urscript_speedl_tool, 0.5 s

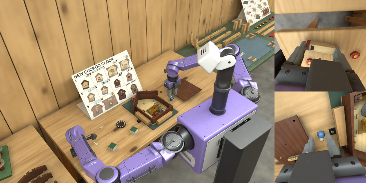R 171 1126 1304, 1 100 0, -83 0 -56, 35. L -338 1159 829, 0 100 0, -47 0 88, 77. Base. Camera 2031, -3 64 77, 100 5 0

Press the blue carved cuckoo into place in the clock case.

speedl(in_tool([0.000, 0.000, 0.050, 0.00, 0.00, 0.00]), a=5) # right
rq_move(159) # right
speedl(in_tool([0.000, 0.000, 0.000, 0.00, 0.00, 0.00]), a=5) # left
rq_move(73) # left
set_base([0.000, 0.000, 0.000])
